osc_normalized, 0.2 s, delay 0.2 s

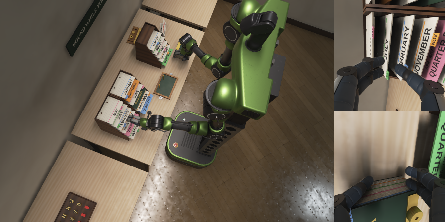R 366 -383 37, 38 5 -93, 92 11 38, 55, tips 0 -36 146, 12 35 147, -12 36 147. L 495 282 221, 91 -2 -42, -42 1 -91, 17, tips 0 18 146, 12 -16 147, -12 -16 147. Base. Camera 224 706 1723, 5 -35 -94, -94 -33 7

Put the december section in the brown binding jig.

[-0.002, -0.099, 0.000, 0.000, 0.000, 0.000, 0.12, 0.000, 0.000, 0.000, 0.000, 0.000, 0.000, 0.000, 0.000, 0.000, 0.000, 0.000, 0.000, 0.000, 0.000, 0.000, 0.72, 0.000, 0.000, 0.000, 0.000, 0.000, 0.000, 0.000, 0.000, 0.000, 0.000, 0.000, 0.000]
